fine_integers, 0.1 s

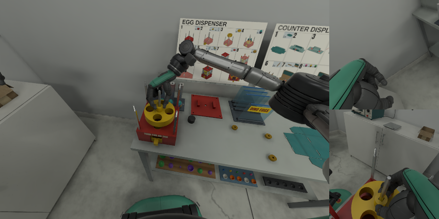R 460 -26 955, -43 4 -90, 4 100 3, 19, tips 15 29 124, 23 63 125, 6 62 125, -10 43 56, -22 42 51. L 455 441 1088, 0 0 -100, -97 25 0, 13, tips 15 -27 124, 15 -67 126, 6 -43 74, -10 -40 66, -21 -39 60. Base. Head -6 41. Camera 136 -9 1296, 66 -8 -75, -11 -99 1
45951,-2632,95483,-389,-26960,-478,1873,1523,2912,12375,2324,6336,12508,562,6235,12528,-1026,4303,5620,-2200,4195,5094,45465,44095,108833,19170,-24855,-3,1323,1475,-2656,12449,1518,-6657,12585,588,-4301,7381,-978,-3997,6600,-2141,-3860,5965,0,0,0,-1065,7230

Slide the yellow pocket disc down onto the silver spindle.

45874,-2612,93647,-380,-26965,-476,369,1866,5448,11411,2126,4870,11957,532,4866,11858,-1039,4330,5610,-2140,4117,5116,45448,44087,108850,19166,-24861,28,1345,1463,-2666,12448,1502,-6629,12578,571,-4329,7343,-997,-4002,6644,-2102,-3907,5935,7,8,0,-1043,7223
